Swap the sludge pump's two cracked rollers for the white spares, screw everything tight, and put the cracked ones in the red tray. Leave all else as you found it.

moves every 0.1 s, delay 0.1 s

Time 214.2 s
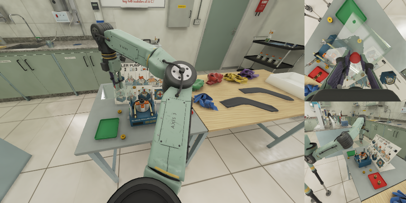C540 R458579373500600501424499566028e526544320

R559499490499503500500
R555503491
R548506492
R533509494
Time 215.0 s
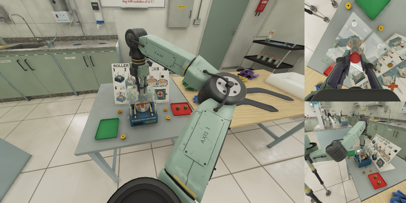C540 R486585368500600500426500568028e549549309

R500512499
hold
R500501500
hold
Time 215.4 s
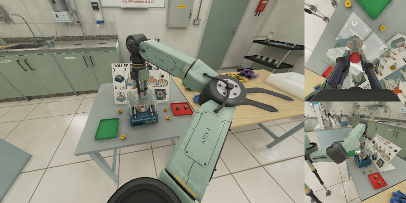C540 R486588368500600500426500568028e550550309

hold
R500506500
R500512500500500500516
R500510500
R500503500
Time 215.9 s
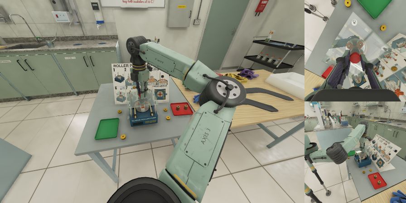C540 R486591368500600500426500567031e551552309

hold
hold
hold
hold
hold
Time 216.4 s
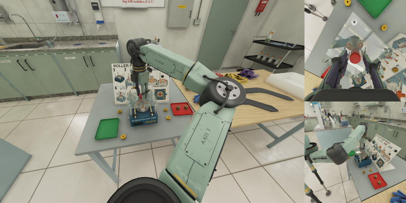C540 R486591368500600500426500567044e551552309

R500490500
R502481501500500500497
R510480503
R521484506
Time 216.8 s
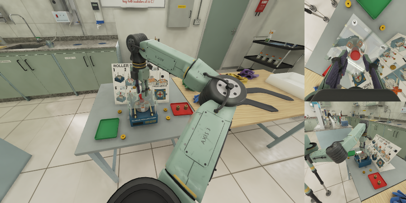C540 R487585368500600500426500567041e550549309

R537491511
R548498516
R554510518500496500500
R552522516500489500500
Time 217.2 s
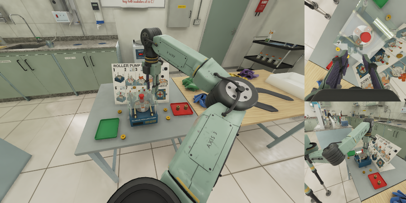C540 R506584374499600500425500566041e556551304

R545535514500475499500
R537546511501460499500e517522493
R526553508501451500500e516524493
R517555505500449500500
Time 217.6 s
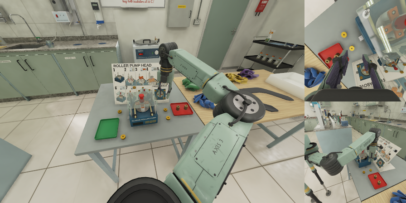C540 R522603379500600500402500520041e564561301

R509555503500450500500
R505548502501457500500
R502536500501472500500
R500524500500488500500
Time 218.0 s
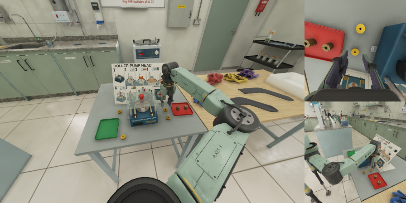C540 R525623380500600500408500460041e567574300

R500511500500497500500
R500504500
hold
hold
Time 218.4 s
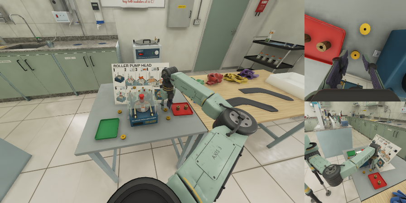C540 R525626379500600500409500458041e567575300

R500505500
R500511500
R500513500
R500511500
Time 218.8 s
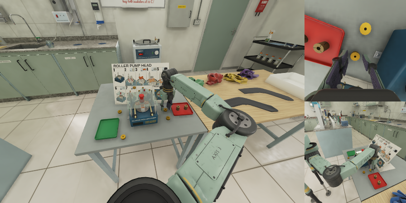C540 R525630379500600500409500458041e568577300

R500506500
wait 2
R500500500500500500478
R500501500
hold
